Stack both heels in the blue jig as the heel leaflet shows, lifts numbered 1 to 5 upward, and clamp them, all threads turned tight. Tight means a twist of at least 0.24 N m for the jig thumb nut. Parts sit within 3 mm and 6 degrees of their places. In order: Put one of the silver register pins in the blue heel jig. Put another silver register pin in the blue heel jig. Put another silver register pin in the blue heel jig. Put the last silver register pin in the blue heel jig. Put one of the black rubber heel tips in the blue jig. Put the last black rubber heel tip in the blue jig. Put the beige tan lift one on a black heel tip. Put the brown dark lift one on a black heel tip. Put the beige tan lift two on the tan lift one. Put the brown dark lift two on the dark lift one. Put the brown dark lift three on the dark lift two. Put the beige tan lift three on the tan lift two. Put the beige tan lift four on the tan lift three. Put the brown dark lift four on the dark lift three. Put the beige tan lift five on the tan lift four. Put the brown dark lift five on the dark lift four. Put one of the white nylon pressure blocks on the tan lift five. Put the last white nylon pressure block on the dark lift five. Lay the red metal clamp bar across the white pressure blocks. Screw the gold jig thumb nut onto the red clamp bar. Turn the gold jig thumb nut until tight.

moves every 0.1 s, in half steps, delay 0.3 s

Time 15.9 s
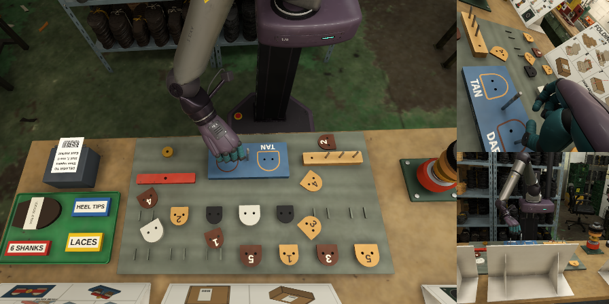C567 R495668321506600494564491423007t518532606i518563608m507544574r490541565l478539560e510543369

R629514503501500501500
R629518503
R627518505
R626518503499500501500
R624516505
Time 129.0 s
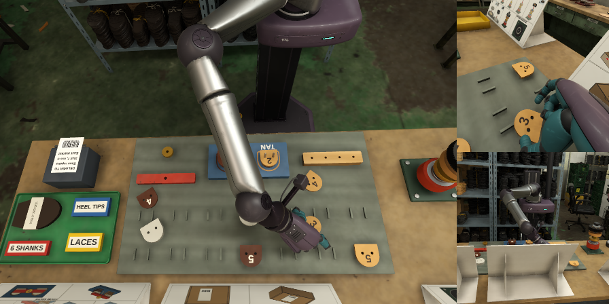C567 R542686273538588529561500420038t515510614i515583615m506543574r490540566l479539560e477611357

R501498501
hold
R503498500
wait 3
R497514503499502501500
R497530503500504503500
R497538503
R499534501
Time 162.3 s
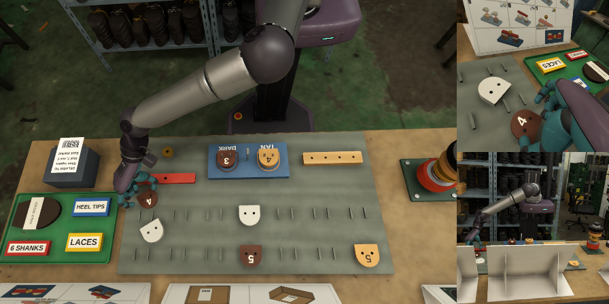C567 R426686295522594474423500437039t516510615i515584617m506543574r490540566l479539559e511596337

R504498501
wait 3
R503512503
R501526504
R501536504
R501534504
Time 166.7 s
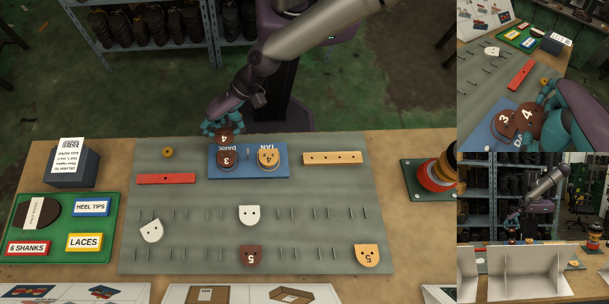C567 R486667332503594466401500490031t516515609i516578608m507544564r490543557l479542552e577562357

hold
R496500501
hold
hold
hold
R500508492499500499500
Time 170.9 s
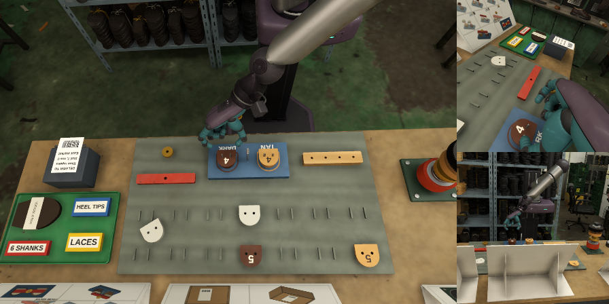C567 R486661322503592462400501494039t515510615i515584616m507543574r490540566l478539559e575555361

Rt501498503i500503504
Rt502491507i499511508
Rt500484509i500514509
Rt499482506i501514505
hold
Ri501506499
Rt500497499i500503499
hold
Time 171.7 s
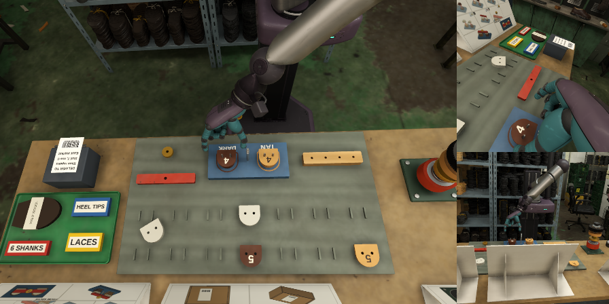C567 R486661322503592462400501494065t515492624i515602625m507543574r490540566l478539559e575555361

hold
R511500491t500515501i500489501
R528502480503500500500t500517502
R556508460504500501500t500516501i500487501
R577514444507500501500t500503500i500497500
R594520430510498501500t500511500i500488501m500500498r500501498l501500499
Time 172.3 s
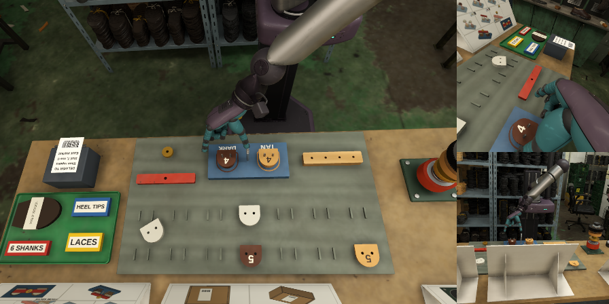C567 R488662320503593462400501494055t515499624i515596625m507543574r490540566l478539559e575554362

R603520424510498501500t500505500i500497500m499500500r500501500l501500500e472474511
R604520423510498501500t500514499i500489500m500500498r500500499l501500499e480490500
R606522424510498501500t500497500i500501500m500500501r500500501l500500501
R606522424510498501500i500501500
R603524424510498501500r500500501
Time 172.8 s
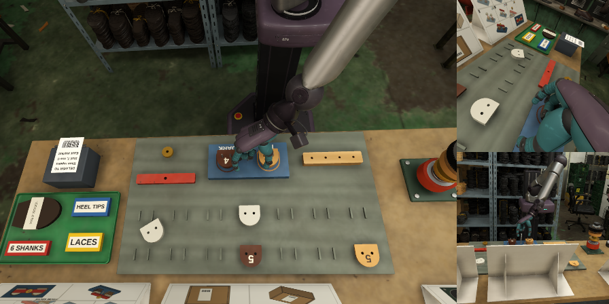C567 R509666305502595469400500493038t515512624i515585626m506543573r490541565l479539559e571548366

R603524424510498501500
R604524426511498500500
R606522424511498500500
R606522424508498500500e493552453
R604522423508498500500e491562449
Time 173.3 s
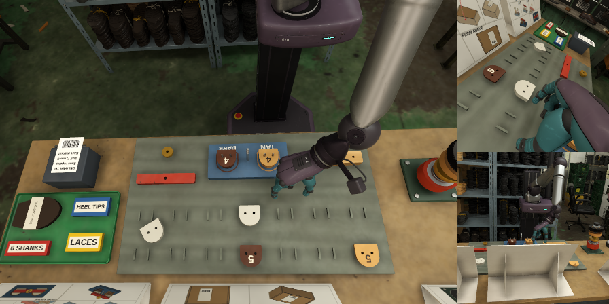C567 R533671287501597477400499492043t515507625i515586626m506543574r490540566l479539560e571554360

R601522423508498500500e495572448
R603522424510498501500e497584446
R603522424510498501500
R603522424508498500500
R596522429508498500500e512632459
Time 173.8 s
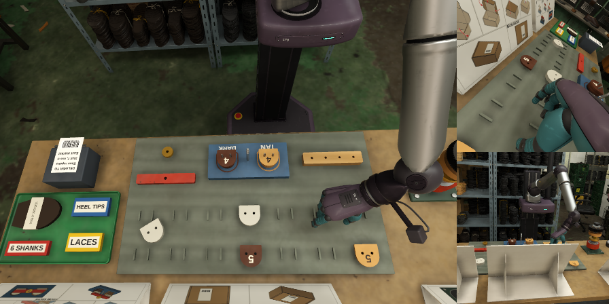C567 R557677270500599485400498491043t515507625i515586626m506543574r490540566l479539560e570569348

R570524449e508616469
R541524470
R517516486
hold
R500500500
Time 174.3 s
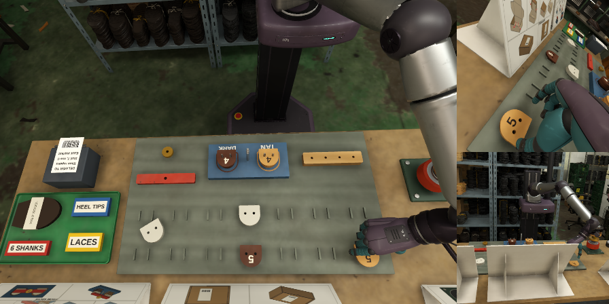C567 R575683256499600491401498490043t515507625i515586626m506543574r490540566l479539560e572593340

hold
R497498503500500500500
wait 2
R497512500501500499500
R496526501
R496536501
R497534503
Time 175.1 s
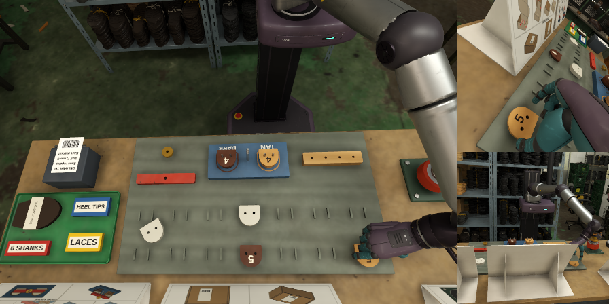C567 R576684255499600491401498490043t515507625i515586626m506543574r490540566l479539560e572596340

R497522503
hold
hold
Rt501505500i500497500
hold
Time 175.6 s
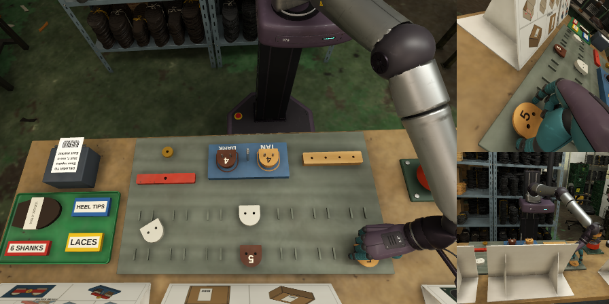C567 R576690255500600491401499490043t514507625i515586626m506543574r490540566l479539560e572601339

Ri500497500
Ri500496500
hold
Ri500496500
Rt501500500i500495500
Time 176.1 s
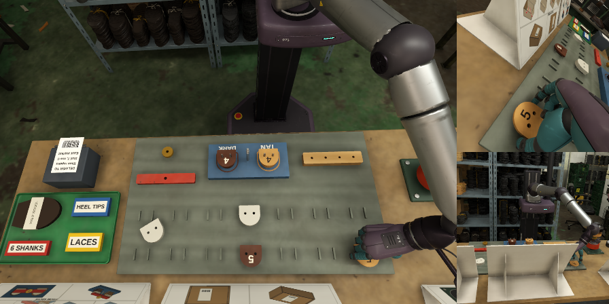C567 R576690255500600491401499490040t515508624i515583626m506543574r490540566l479539560e572601339

hold
Rt500501500i500499500
Rt501512500i501491499m500500499r500500499l500500499
Rt502523498i502482496m500500497r500500497l500500497
Rt502529496i502475494l501500497
Rm500500497r500500497
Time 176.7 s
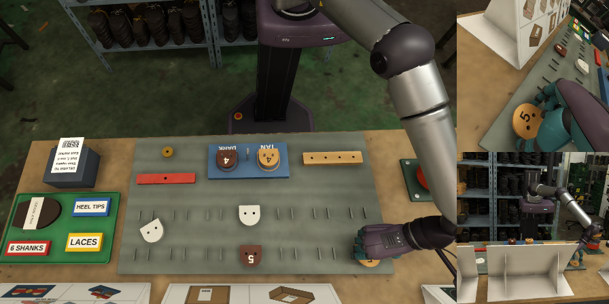C567 R576690255500600491401499490039t515507624i515578626m506543574r490540566l479539560e572601339

Rt502530495i502476494m500500497r500500497l501501498
Rm500500497l501500498
Rm500500497r500500497l500500498
Rm500500497r500500497l500500498
hold
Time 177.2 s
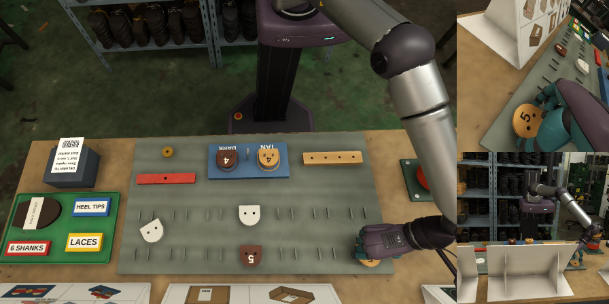C567 R576690255500600491401499490036t515509624i514576625m506543570r490540562l479540556e572601339

R497498503m500500497r500501497l500501498
R497488503
R494476506
R482462521t501528495i504475494m500501498r499501499l500501498
R466456543
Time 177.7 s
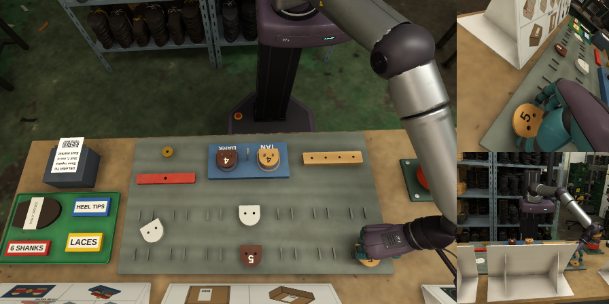C567 R576690255500600492401499490035t515510624i514576625m506543565r490541558l479541553e572601339

R447458568e486382523
R431466587m500501499r500501499e482378533
R423470598e480386537
R421474600
R421474600
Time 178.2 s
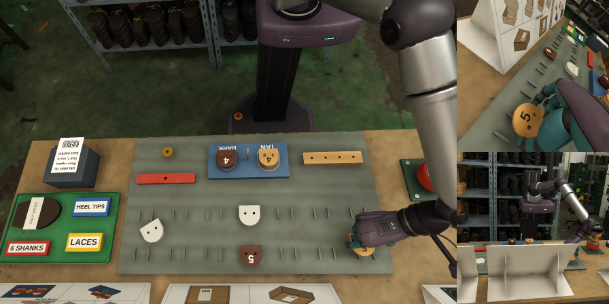C567 R568682265500600491401499489036t514510624i516577625m506545563r490542556l478542551e569580343

R423474598501500501500
R423474598
R423474598e479432547
R423474598t503528496r500501500e481436548
R423474598e481440548
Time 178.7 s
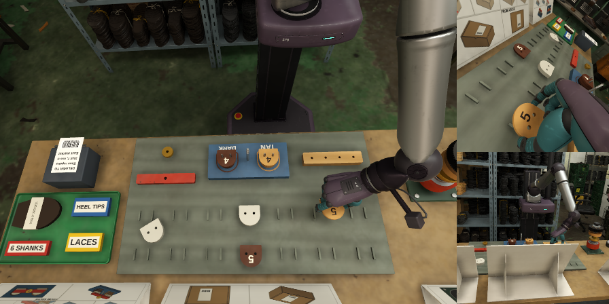C567 R551677287499600491401498489036t514510624i516577625m506545562r490542556l478542551e563558353

R423474598e479444550
R423474598
R423474598
R423474598
R426476595t504529496
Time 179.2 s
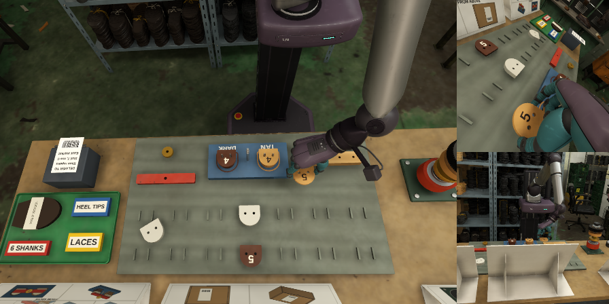C567 R534671309499600491401498489036t514510624i516576625m506545562r490543556l478542551e559544364

R431478590
R445482570
R462486550
R479492527
hold
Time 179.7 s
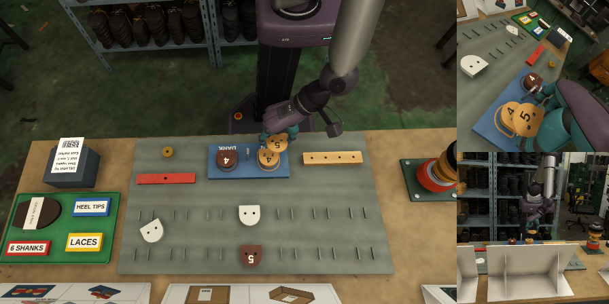C567 R518666329499600491401499489036t515510625i516577625m506545562r490543556l478542551e553535375

hold
hold
R499506490500502500500
R498516479499504499500e510516473
R498528459500506497500e511530455
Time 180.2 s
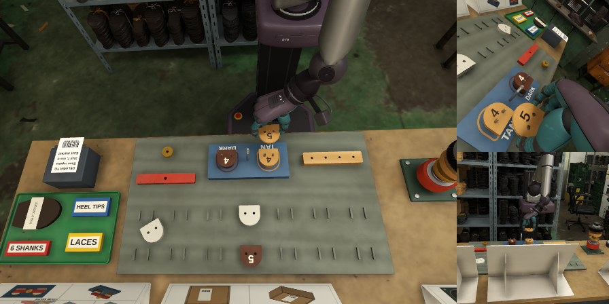C567 R516665333499600491401498490036t516510625i516577625m506545562r490543556l478542551e552534377

R500538449500508497500
R498544453
R498542467499504499500
R498534484
R500526494
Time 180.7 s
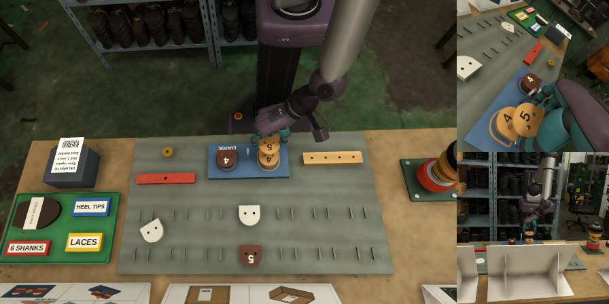C567 R516672324500600492400500494036t516510625i516577625m506545562r490543556l478542551e554540367

R500524500500496500500
R500524503500494500500
R500518503500494500500
R500508503
hold
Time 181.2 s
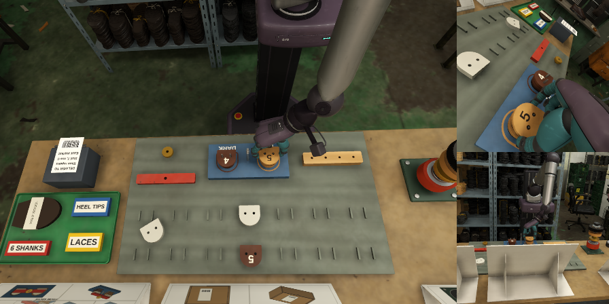C567 R516679322501600491400500493036t516510625i516577625m506545562r490543556l478542551e556546361

hold
Rt501522497i501481496
Rt500507499i500493499
Rt500499500i500501500
Rt500497500i501503500
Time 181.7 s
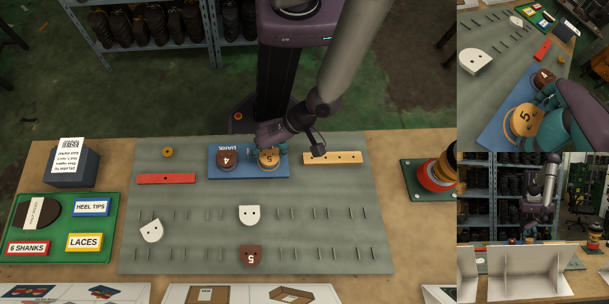C567 R516680322501600491400500492036t516510625i516577625m506545562r490543556l478542551e557547361

Rt500495500i501505500
Ri500508500m500499505r500498503l500499504
Rt500499500m500498507r500497504l500499503
Rt500502500i499503500m500499508r500498506l501498506
R499498501t500503500m500500506l500499503
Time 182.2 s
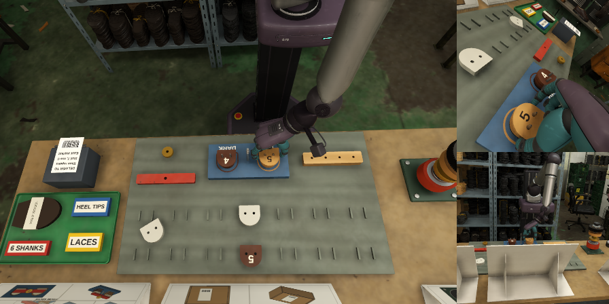C567 R516680322501600491400500492044t515505624i516583625m506545563r490543557l478541551e557547361

R499488501m500500505l500500503
R499476501r500500502l500500502
R499454504r500500502
R499434504m500500501r500500502
R497420503r500500502l501500501
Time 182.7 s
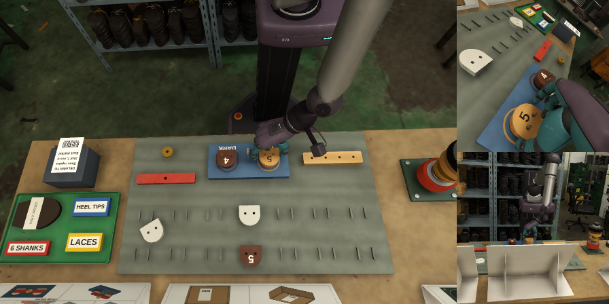C567 R516678321501600491400500492043t515507624i515586625m506543573r490541563l478540557e556545362

R497420503r500500502
R499436501l500500501
R499456501
R499476501
hold
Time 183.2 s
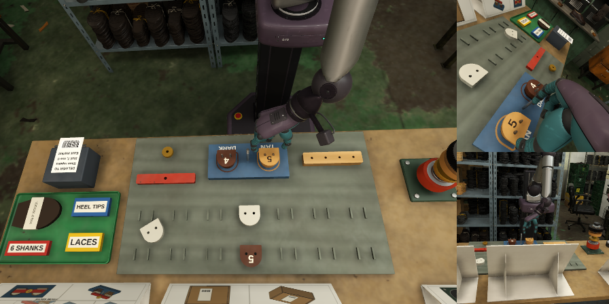C567 R516662322501600491400500492042t515507624i515586625m506543574r490540566l479539559e549535375

hold
hold
hold
B500494500
B500483500
B501471500
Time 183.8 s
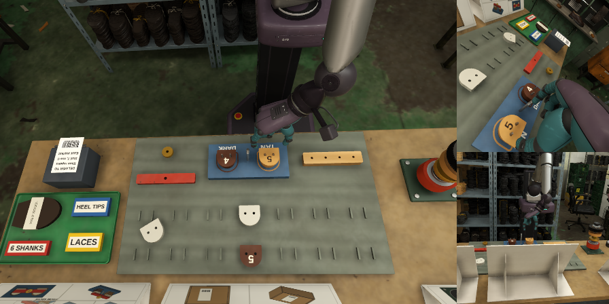C567 R516659322501600491400500492042t515507624i515586625m506543574r490540566l478539559e548533377

B501460500
B502451500
B502444500
B502440500
B501437500
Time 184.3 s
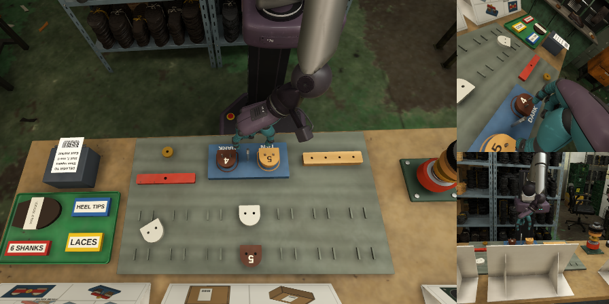C567 R499659321500600491400500492042t515507624i515586625m506543574r490540566l478539559e531533377

B502436501
B502438501
B502442500
B501448500
B501456500
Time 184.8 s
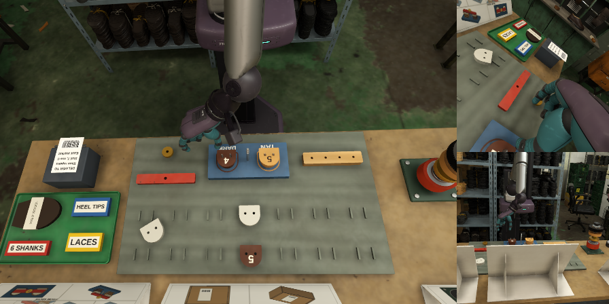C567 R465659320501600491400500491042t515507624i515586625m506543574r490540566l478539559e497533376

B501465500
B501476500
R504498501500500500500 B500488500
hold
hold
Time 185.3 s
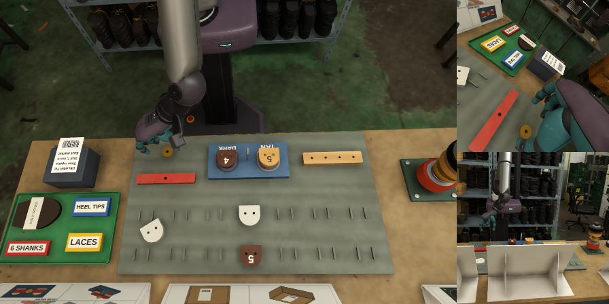C567 R442659320501600491400500491042t515507624i515586625m506543574r490540566l478539559e474533375

hold
hold
R496500501
hold
hold
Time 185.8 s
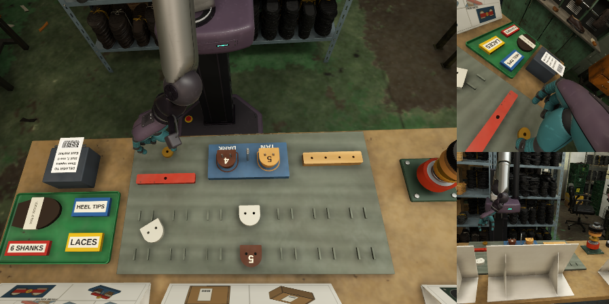C567 R442659320501600491400500491042t515507624i515586625m506543574r490540566l478539559e474533376

R500500500t500499500i500501500
R510502490
R522504477
R545512452
R566522430497498500500
R580530416
